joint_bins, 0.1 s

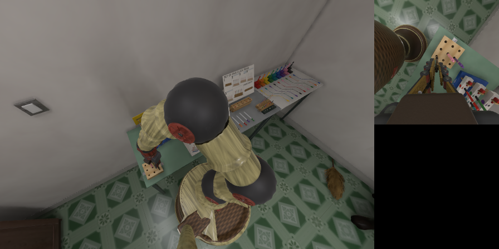R joints -27 -9 42 120 3 25 -96, 349 168 179, 2 4 -100, 87 50 3, 10. Torso joints 249. Camera 34 152 969, 47 -33 -82, -58 -82 0

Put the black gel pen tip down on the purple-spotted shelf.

133 126 122 125 127 139 124 17 128
